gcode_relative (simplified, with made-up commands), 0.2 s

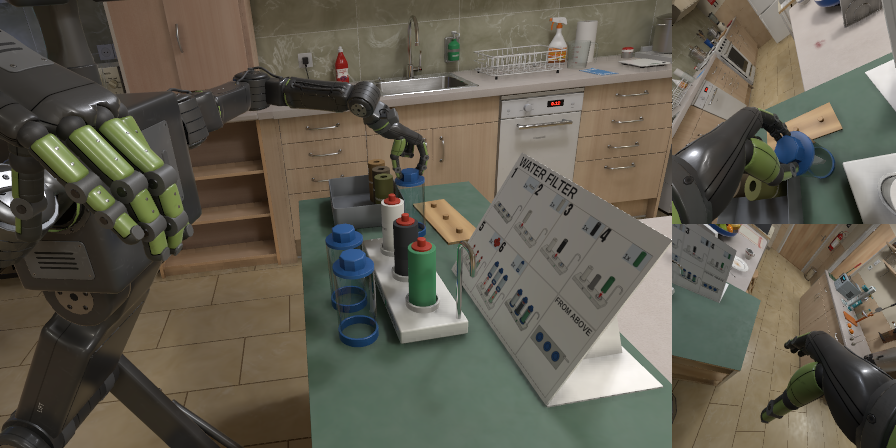R 309 -381 463, 0 0 -100, 100 0 0, 96, tips 15 -12 123, 21 106 124, 4 106 125, -13 107 122, -28 104 102. L 468 529 179, 1 0 -100, -83 -56 -1, 38, tips 15 -19 124, 24 -73 125, 6 -72 125, -10 -41 60, -21 -39 54. Base. Camera 543 -652 595, -21 88 -42, 98 19 -9

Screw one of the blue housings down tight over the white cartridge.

T1 G91 G1 X0.2 Y0.3 Z0.0
T2 G91 G1 X-0.7 Y0.7 Z19.3 A0.0 B0.1 C3.0 S23.6
T2 M100 (thumb) 0.9 -1.0 0.2
T2 M100 (index) 0.0 -1.2 0.9
T2 M100 (ring) 0.1 -0.9 -1.5
T2 M100 (little) -0.3 -0.9 -1.0
